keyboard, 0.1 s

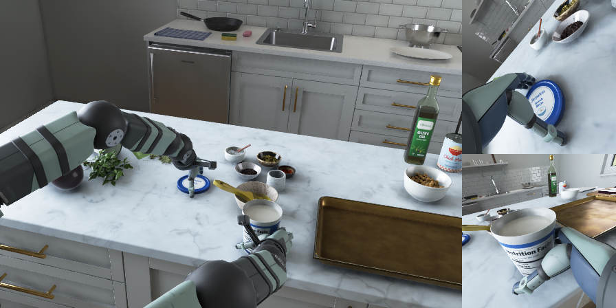R 95 639 789, -43 55 72, 86 1 51, 81, tips 13 -18 99, 18 97 100, 3 97 101, -10 98 98. L -72 670 1061, 8 100 3, -11 3 -99, 81, tips 13 22 96, 18 -101 97, 3 -102 98, -11 -102 95. Camera 673, 2 47 88, 100 -4 0

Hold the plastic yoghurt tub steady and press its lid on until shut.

R> thumb 0 3 2 index 0 -4 2 middle 0 -3 2 ring 0 -4 2 L> r2 thumb 0 -3 2 index 0 4 2 middle 0 3 2 ring 0 3 2
